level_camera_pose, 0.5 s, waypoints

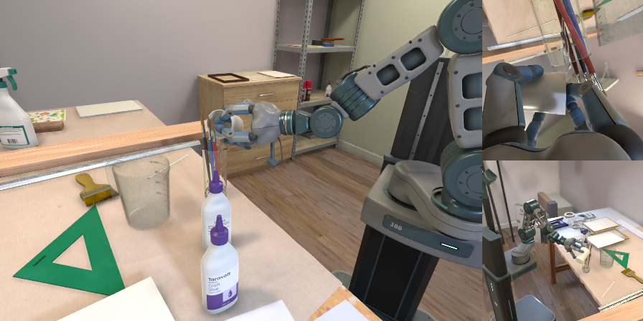R -43 237 696, -92 17 36, -30 -88 -36, 47, tips 0 -57 157, 9 0 158, 0 10 158, -57 0 157. Camera 441, 1 44 90, 100 -2 0
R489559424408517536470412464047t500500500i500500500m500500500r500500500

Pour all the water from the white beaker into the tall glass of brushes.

R489559423409517537467416457032t500508499i486500492m500486492r513500498
